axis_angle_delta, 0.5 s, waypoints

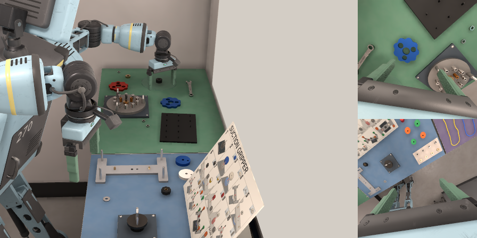R 436 -345 390, 0 0 -100, 0 -100 0, 110. L 354 685 103, -1 0 -100, -68 -73 0, 110. Base. Camera 833 -1208 1047, -18 85 -50, 97 23 4

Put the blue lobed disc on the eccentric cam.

right position: 0.0 0.0 0.0; rotation: 0.39 -0.64 -0.66 0.1
left position: 3.7 2.2 -6.5; rotation: 0.04 -0.04 1.00 7.7
base: 0.0 0.0 0.0
